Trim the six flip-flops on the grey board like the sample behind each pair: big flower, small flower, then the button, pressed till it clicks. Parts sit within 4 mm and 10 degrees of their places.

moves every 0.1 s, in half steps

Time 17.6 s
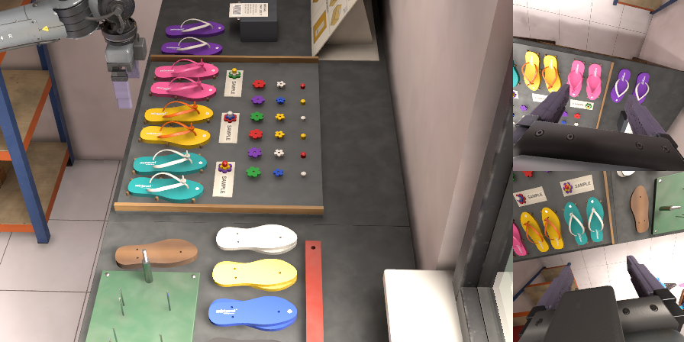C544 R426744572500600500494500400094e338699551 L424749691500600500507500600094e336702672

hold
B503500496
B511499485
B521498470
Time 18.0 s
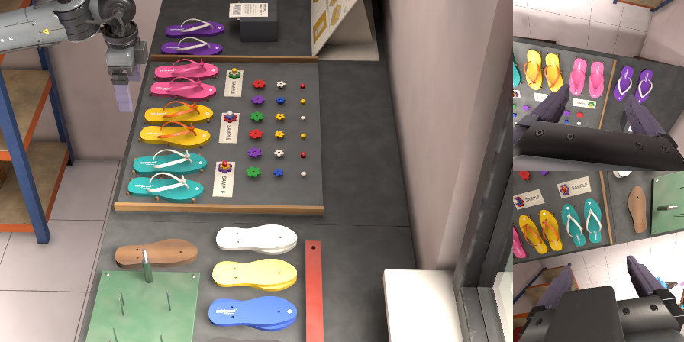C544 R427744568500600500490500400094e339699550 L430750687500600500510500600094e339702671

B531497456
B539497444
B545496436
B548495432
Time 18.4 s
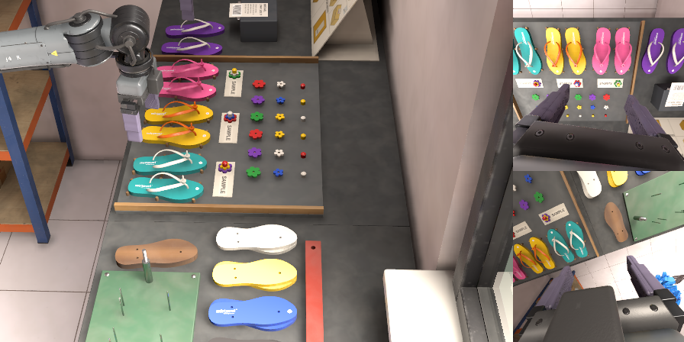C544 R437744542500600500473500404094e345699541 L461749658500600500527500596094e366702661

B549494431
B547495433
B543495438
B537496447
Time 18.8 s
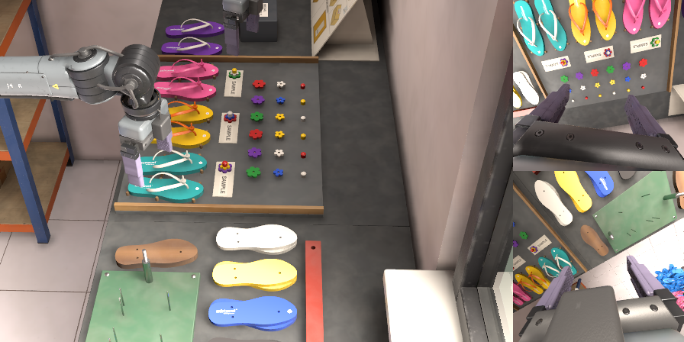C544 R441744511500600500454500411094e352699528 L488749620500600500546500589094e397702641

B529497458
B519498472
B509499487
hold
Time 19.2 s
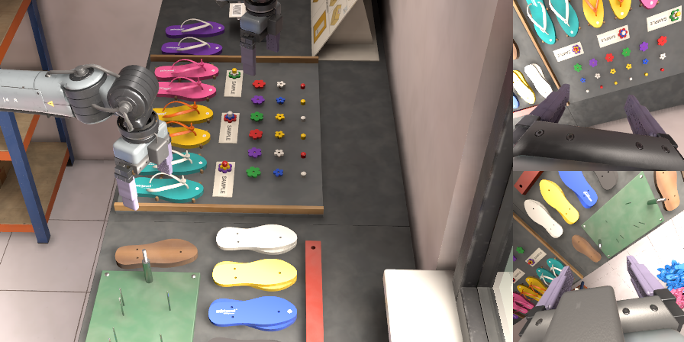C544 R441744499500600500448500415094e354699522 L496749604500600500553500585094e409702630

hold
hold
hold
hold
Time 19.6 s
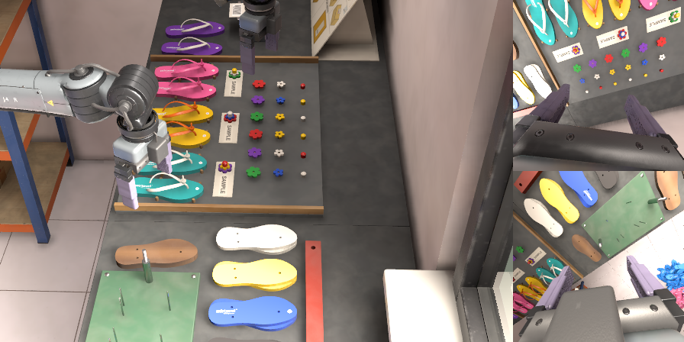C544 R441744500500600500448500415094e354699522 L495749605500600500552500585094e409702630

R504488500500500496500 L499504498500514500460
R511476498498500492500 L495510496500528500460
R516462495496500490500 L490514492500542500460
R519452493496500486500 L489516490500556500500
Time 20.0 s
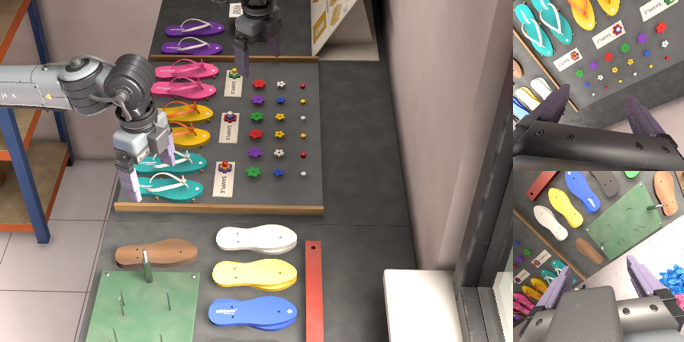C544 R444737499507600498448502415094e354699522 L494752604500600500573500569089e407703629

R522448494497500483500 L491518489500560500500
R518448496495500484500 L489520490500560500462
R517446497495500484500 L489520490500562500500
R514448496496500486500 L489518490500558500500
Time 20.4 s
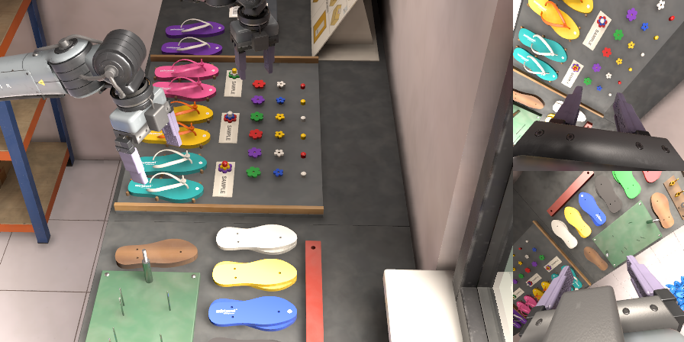C544 R448725498519598495448506415094e353699522 L492756602500600500596500528050e406703628

R512460497498500489500 L490514492500546500500
R508472498498500492500 L494510494500532500500
R504486500 L498506497500516500500
R500496500
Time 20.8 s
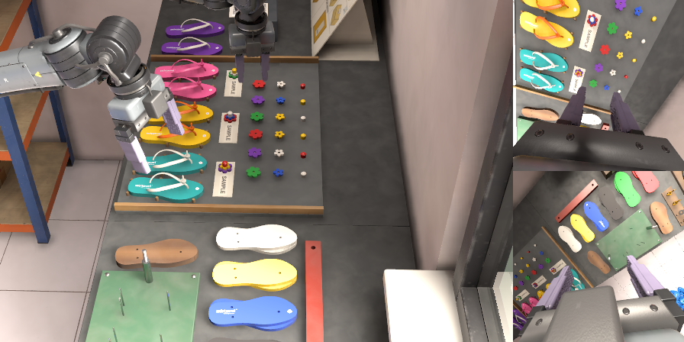C544 R449720498524597493449507415094e354699522 L491758600500600500600500507043e405703628

R500500500502500499500
R500500500 L500500500500500500500
hold
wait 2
R500502500 L500502500
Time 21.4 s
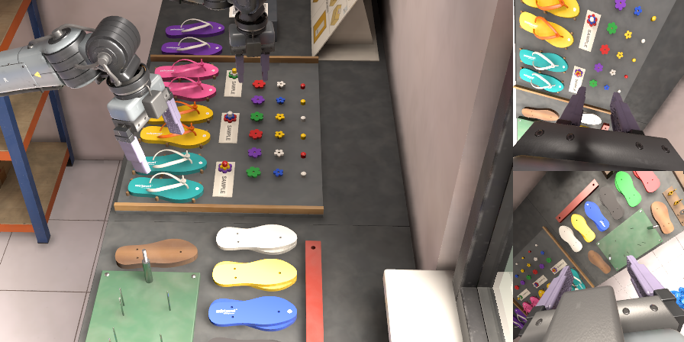C544 R449720498524597494449508415094e354699522 L491758600500600500600500507043e405703628

R500510500e499510498 L500510500e499510498
R500522500e499522498 L500520500e499522498
R498532501e500532500 L498530501e499532498
R500538500e498538501 L500538500e499538498
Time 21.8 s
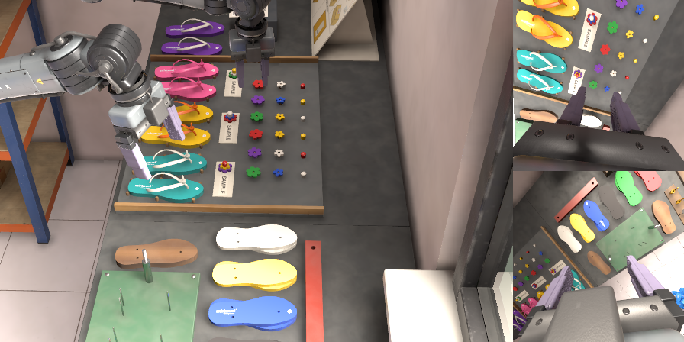C544 R449725498524597494449508415094e354703522 L491763600500600500600500507043e405707628

R500546500e498542501 L500548500e500542500
R500552500e496544500 L500552500e498542501
R500546500e497542499 L500544500e498542501
R500540500e500540500 L500538500e499540498
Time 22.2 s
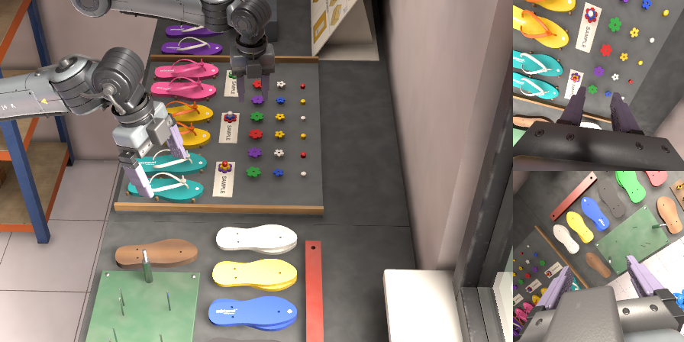C544 R449735498524597494449508415094e353712522 L491773600500600500600500507043e405717629

R500538500e500540500 L500538500e499540498
R500540500e500540500 L500542500e499540498
R500542500e500540500 L500542500e499540498
R500538500e500540500 L500538500e499540498
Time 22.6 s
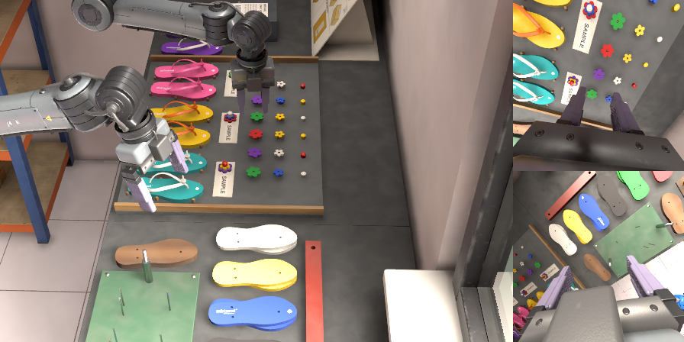C544 R449745498524597494449508415094e353721522 L491783600500600500600500507043e405726629

R500538500e500540500 L500538500e499540498
R500540500e500540500 L500542500e499540498
R500538500e500540500 L500538500e499540498
R500540500e500540500 L500540500e499540498
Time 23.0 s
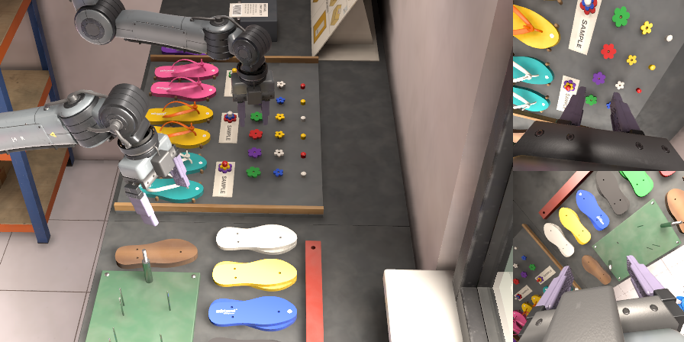C544 R449753498524597494449508415094e353731522 L491791601500600500600500507043e405735629

R500540500e500540500 L500540500e499540498
R500540500e500540500 L500538500e499540498
R500538500e500540500 L500538500e499540498
R500538500e500540500 L500540500e499540498
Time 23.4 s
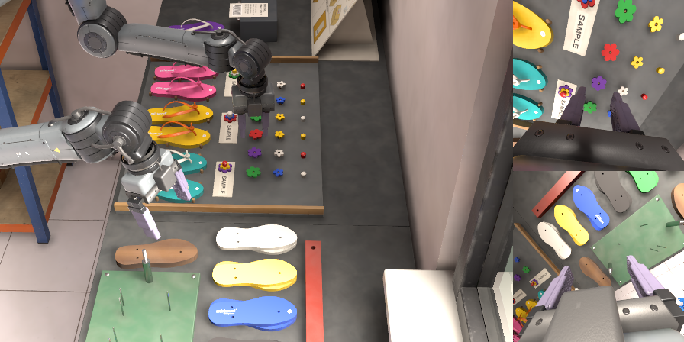C544 R449762498524597494449508415094e353740522 L491800600500600500600500507043e405744629

R500540500e500540500 L500540500e499540498
R500538500e500540500 L500538500e499540498
R500532500e503538501 L500532500e499540498
R500520500e504532500 L500522500e498532497
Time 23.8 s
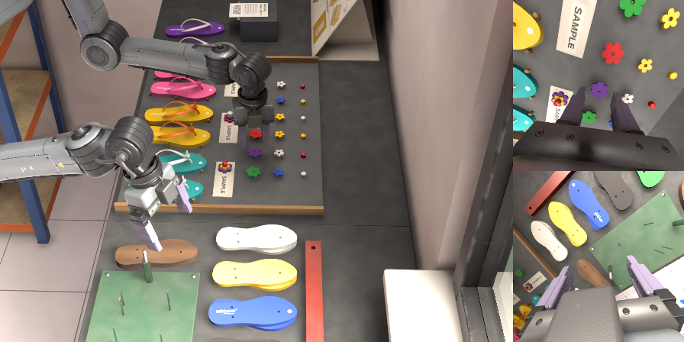C544 R449771498524597494449508415094e353749522 L490809600500600500600500507043e405753628

R500510500e502516499 L502510499e499516498
Re500504500 L502502499
hold
hold
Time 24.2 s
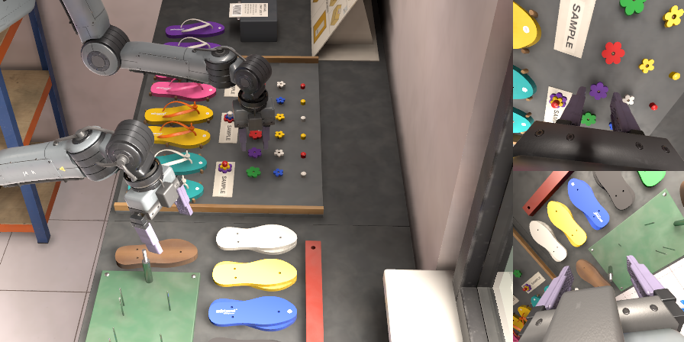C544 R449772498524597494449508415094e354751522 L491810600500600500600500507043e405755628

L499518503
L499532503498500501500
L499526503
L500516500
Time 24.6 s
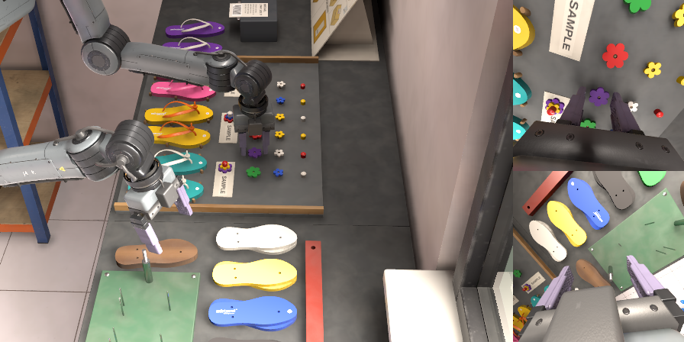C544 R449772498524597494449508415094e354751522 L490814601500600500600501507043e405755629

hold
L500504500
L500502500500500500482
hold
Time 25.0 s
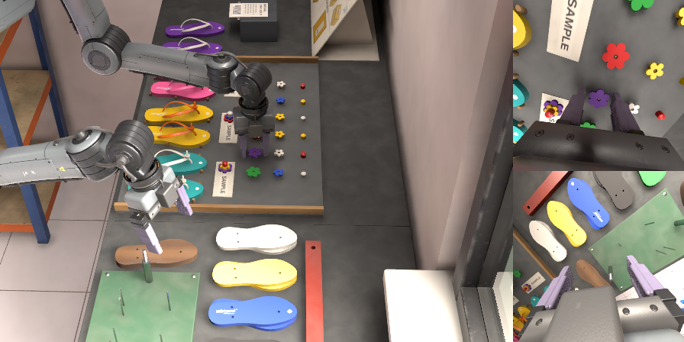C544 R449772498524597494449508415094e354751522 L491816601500600500600500507043e405755629

hold
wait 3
L500500500500500500495
hold
hold
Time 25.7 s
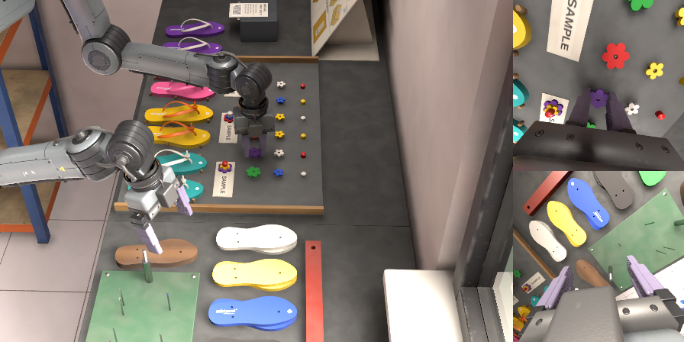C544 R449772498524597494449508415094e354751522 L491815601500600500600500507029e405755629

L500488500
L499478498
L488474491500502500500
L471474480500504500500
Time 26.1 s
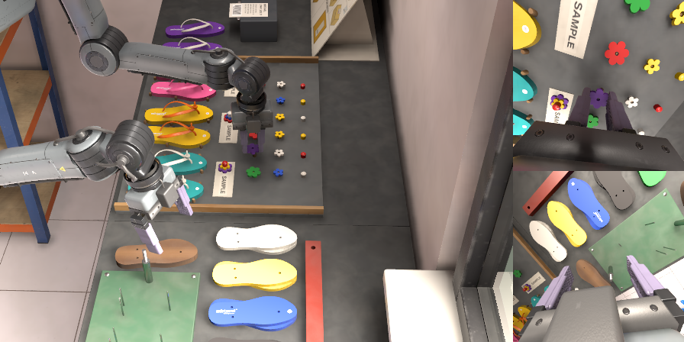C544 R449772498524597494449508415094e354751522 L489811599500600500600500506029e404755628

L451468466500506500500
L436460457500506500500
L431462453500506500500
L431470453
